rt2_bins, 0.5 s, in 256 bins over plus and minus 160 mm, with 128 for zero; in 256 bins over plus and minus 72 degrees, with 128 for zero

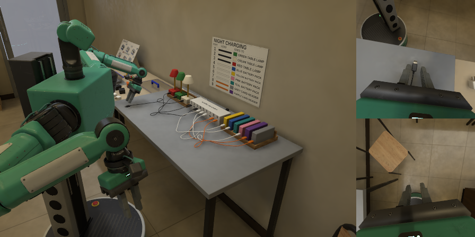R 427 -485 217, 21 -14 -97, -57 -82 0, 25. L 61 601 45, -39 -32 -86, -65 76 1, 28. Base. Camera 604 -952 723, -12 88 -45, 99 13 1

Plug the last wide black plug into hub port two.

0 128 128 128 128 128 128 197 129 127 108 128 128 127 191 128 128 128
